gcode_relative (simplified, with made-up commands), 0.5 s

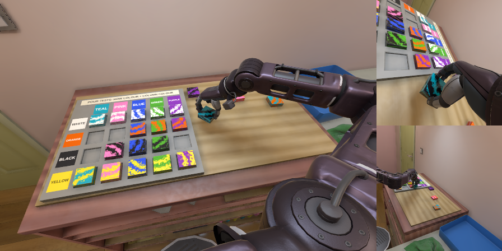R 429 -311 968, 0 0 -100, 93 37 -1, 46, tips 13 9 104, 20 68 105, 5 68 105, -9 35 47, -18 35 43. Base. Head -31 50. Camera 116 -44 1375, 56 -33 -76, -52 -86 0

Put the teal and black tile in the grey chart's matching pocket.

G91 G1 X24.3 Y113.2 Z0.5 A0.1 B0.0 C13.6 S31.6
